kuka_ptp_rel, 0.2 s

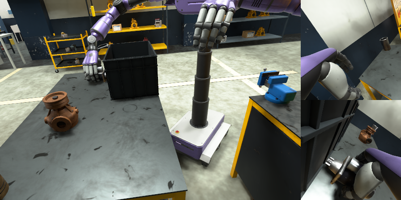R joints 63 70 -97 72 141 -33 -70, 710 -691 956, -1 10 -100, 80 60 6, 81, tips 27 30 218, 36 137 220, 7 137 220, -22 138 213, -48 153 191. L joints 62 50 -62 131 22 -92 83, 763 286 1348, 38 -6 -92, -90 -27 -35, 90, tips 27 -24 218, 37 -140 219, 7 -140 220, -22 -141 213, -48 -145 192. Torso joints 765. Camera 1525 625 1539, -65 -57 -50, -63 78 -7

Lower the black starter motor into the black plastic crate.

R: PTP_REL {A1 0.58, A2 0.43, A3 0.03, A4 0.43, A5 -0.64, A6 -0.41, A7 0.76}
R: GRIP(65.2)
L: PTP_REL {A1 0.04, A2 -0.09, A3 -0.03, A4 0.02, A5 -0.04, A6 -0.12, A7 0.01}
L: GRIP(89.4)
